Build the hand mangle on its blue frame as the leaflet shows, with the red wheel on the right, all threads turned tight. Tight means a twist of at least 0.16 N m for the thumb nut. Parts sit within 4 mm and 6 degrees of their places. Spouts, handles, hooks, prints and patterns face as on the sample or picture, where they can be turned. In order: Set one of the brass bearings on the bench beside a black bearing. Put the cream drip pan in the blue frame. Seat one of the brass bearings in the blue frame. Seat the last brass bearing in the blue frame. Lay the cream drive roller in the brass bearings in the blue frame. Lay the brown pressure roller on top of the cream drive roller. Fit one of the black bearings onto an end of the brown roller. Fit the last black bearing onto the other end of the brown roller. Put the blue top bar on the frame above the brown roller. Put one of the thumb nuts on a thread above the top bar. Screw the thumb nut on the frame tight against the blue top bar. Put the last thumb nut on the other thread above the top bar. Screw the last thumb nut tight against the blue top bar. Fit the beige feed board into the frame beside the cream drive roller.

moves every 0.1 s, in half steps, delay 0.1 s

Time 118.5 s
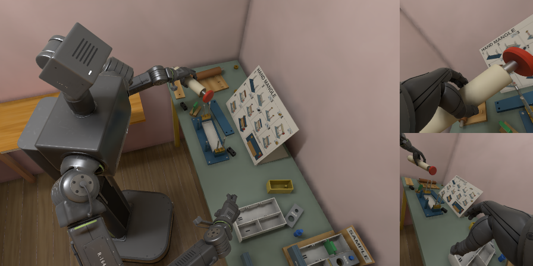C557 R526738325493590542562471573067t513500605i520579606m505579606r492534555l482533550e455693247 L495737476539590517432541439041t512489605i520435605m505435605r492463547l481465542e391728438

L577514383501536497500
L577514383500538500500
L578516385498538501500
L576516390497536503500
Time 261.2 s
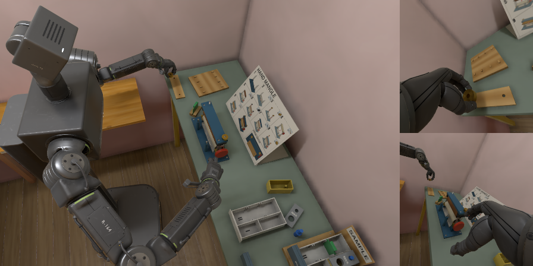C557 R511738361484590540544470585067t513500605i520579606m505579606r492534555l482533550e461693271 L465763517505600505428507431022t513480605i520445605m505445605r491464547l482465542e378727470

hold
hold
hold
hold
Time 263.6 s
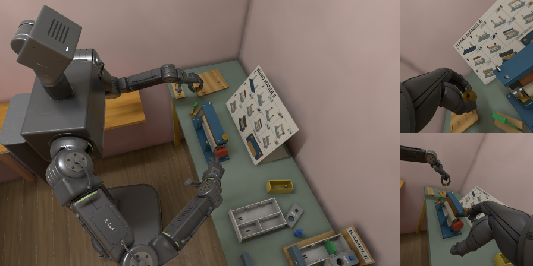C557 R512738361484590540544470585067t513500605i520579606m505579606r492534555l482533550e461693270 L502752482523597510411525463022t513480605i520445605m505445605r491464547l482465542e400734463

L571480428490522530500
L556488444492518524500
L540494459494512517500e570476503
L524500474496508512500e543478511
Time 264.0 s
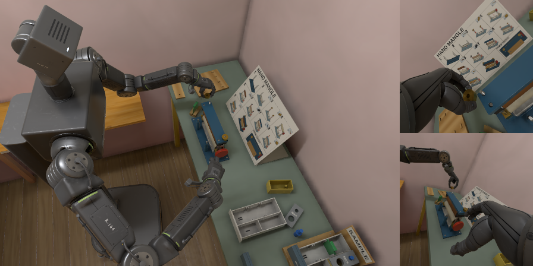C557 R512738361484590540544470585067t513500605i520579606m505579606r492534555l482533550e461692270 L515749467505600502403506475022t513480605i520445605m505445605r491464547l482465542e419730464

L510502488e522482517
L502504495
hold
hold
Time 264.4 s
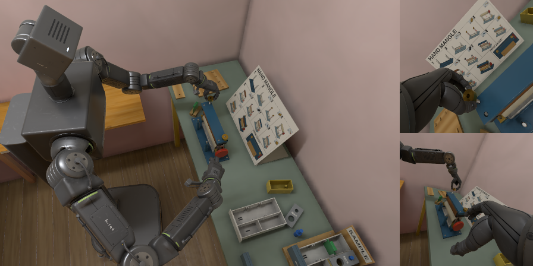C557 R512738361484590540544470585067t513500605i520579606m505579606r492534555l482533550e461692270 L519749464500600501402500478022t513480605i520445605m505445605r491464547l482465542e424727465

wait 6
L496498501
hold
hold
L496500501
L496504501
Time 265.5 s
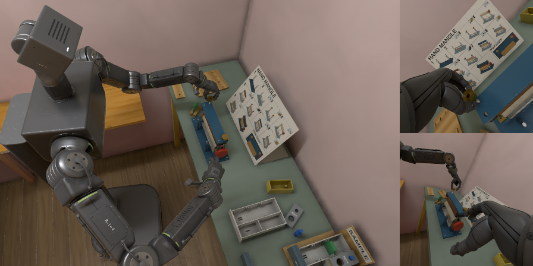C557 R512738361484590540544470585067t513500605i520579606m505579606r492534555l482533550e461692270 L518749464500600501402500478022t513480605i520445605m505445605r491464547l482465542e424727466

L496508500t500485496i499509497m501506498
L494510500
L494512500499502498500
L496512500
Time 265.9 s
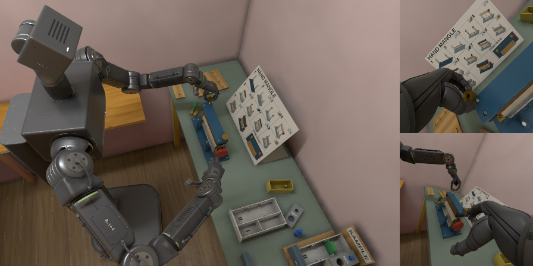C557 R512738361484590540544470585067t513500605i520579606m505579606r492534555l482533550e461692270 L518750464500600501402500479022t513480605i520445605m505445605r491464547l482465542e423728466

L496512500
L497512499
L498512501t502484496
L498512501
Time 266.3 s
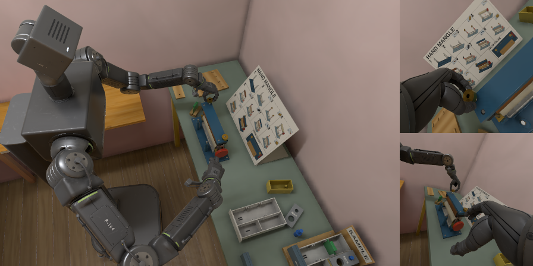C557 R512738361484590540544470585067t513500605i520579606m505579606r492534555l482533550e461692270 L518753464501600500402501479022t512480605i520445605m506445606r491464547l482465542e422728466

L497510499
hold
Lt503484496
hold
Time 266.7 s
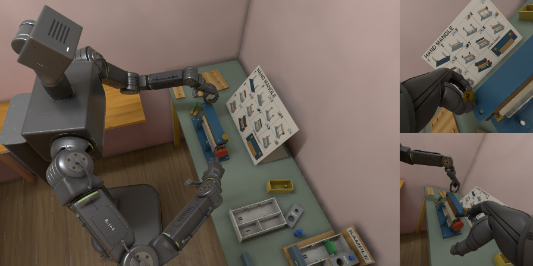C557 R512738361484590540544470585067t513500605i520579606m505579606r492534555l482533550e461692270 L518755464501600500402501479022t512480605i520445605m506445606r491464547l482465542e422728465

hold
Lt503488497i499507498m500505498
Lt501496499i499502499m500502499
Lt500501500i500499500m500499500
Lt500501500i500499500m500499500
Lt500502500i500498500m500498500
Lt500502500i500498500m500498500
Lt500505500i500495500m500494500r500501501l500500501
Lt500510500i500490500m500489499r500502503l501502502
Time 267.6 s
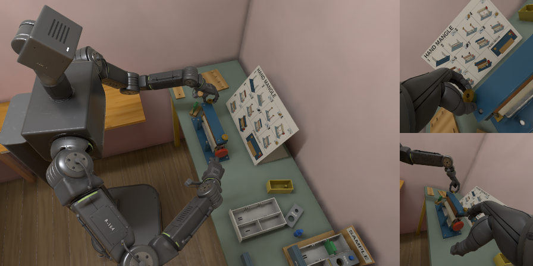C557 R512738361484590540544470585067t513500605i520579606m505579606r492534555l482533550e461692270 L518755464501600500402501479028t512482605i520442605m506441606r491464547l482465542e422729465

Lt501508500i500490500r500501505l500501503
Lt501505500m500494500l500501505
Lr500500502l500501504
Lr500499503
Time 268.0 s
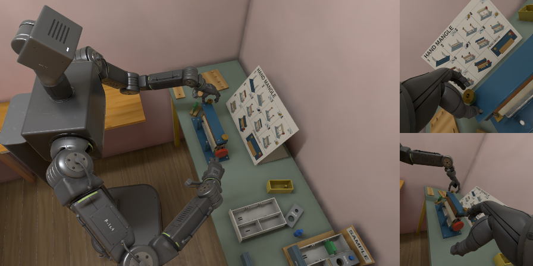C557 R512738361484590540544470585067t513500605i520579606m505579606r492534555l482533550e461692270 L518755464501600500402501479046t512490605i520432605m506431605r491466551l482466547e422729465

Ll501501502
Lr500500502
L499498503r500500501
L510498505l500500501
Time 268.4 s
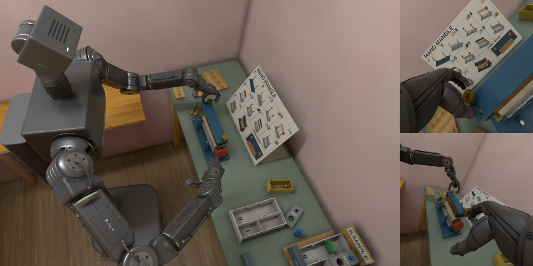C557 R512738361484590540544470585067t513500605i520579606m505579606r492534555l482533550e461692270 L518755464501600500402501479047t513491605i520431605m506431606r492465554l482468549e422729465

L520496507r500500501
L522498517
L519498527r500501501
L522498530t500499500
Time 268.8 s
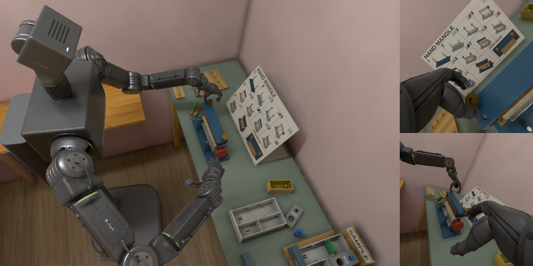C557 R512738361484590540544470585067t513500605i520579606m505579606r492534555l482533550e461692270 L521755466500600500402500479049t513492605i520431605m506431606r492465555l482468550e424728465

L529498525
L535498512500500500500t499493500
L537498497t500491500
L532498477t503490500
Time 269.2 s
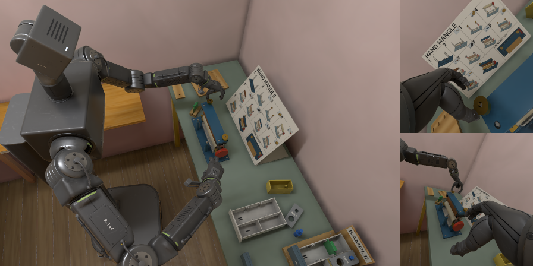C557 R512738361484590540544470585067t513500605i520579606m505579606r492534555l482533550e461693270 L525755469500600500402500479053t509496604i520431605m506431606r492466555l482468550e428726466

L521498464t506490500
L503498456t508492500
L484498457t510497500
L469500469t509503501
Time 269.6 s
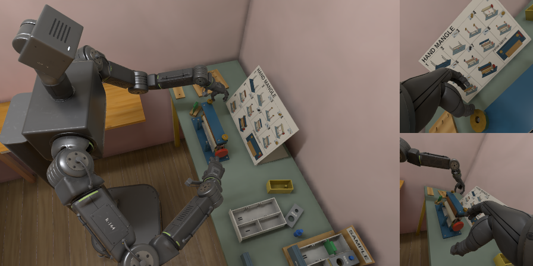C557 R512738362484590540544471585067t513500605i520579606m505579606r492534555l482533550e461692270 L529754465500600500402500480038t509481603i520431605m506431606r492466555l482468550e432725463

L459500483t507507501
L459500505t503510501
L463502521t500511501
L477502535t496511501
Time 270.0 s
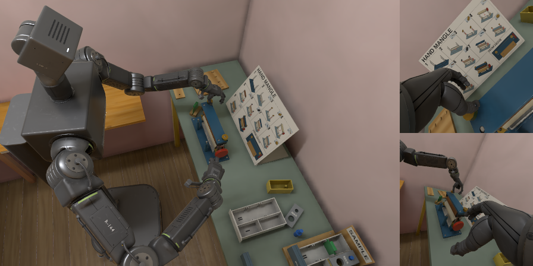C557 R512738361484590540544470585067t513500605i520579606m505579606r492534555l482533550e460692270 L523754462500600500402501479040t520483604i520431605m506431606r492466555l482468550e428727463

L492502540t494510500
L511500539t493506500
L525500531t492501500
L534498515t491496500
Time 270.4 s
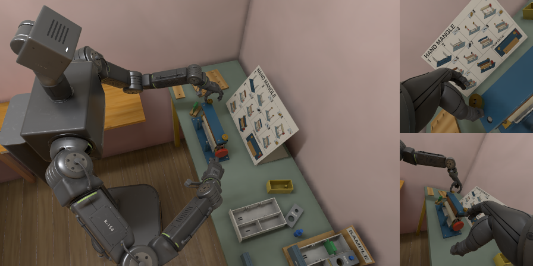C557 R512738361484590540544470585067t513500605i520579606m505579606r492534555l482533550e461693270 L522755468500600500402500479055t518499604i520431605m506431606r492466555l482468550e426727465

L538498498t492492500
L533498479t496489500
L521498466t501488500
L503498458t506488501
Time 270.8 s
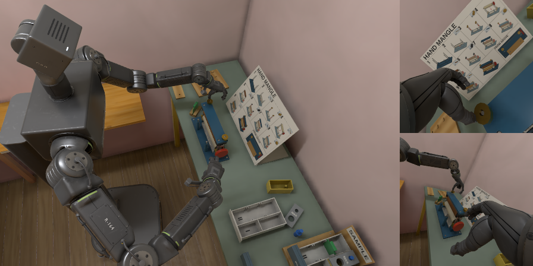C557 R512738362484590540544471585067t513500605i520579606m505579606r492534555l482533550e461693271 L528755468500600500402500479052t503496603i520431605m506431606r492466555l482468550e430725465

L486498458t511492501
L470498466t513497502
L460498479t513505502
L457500499t511512502
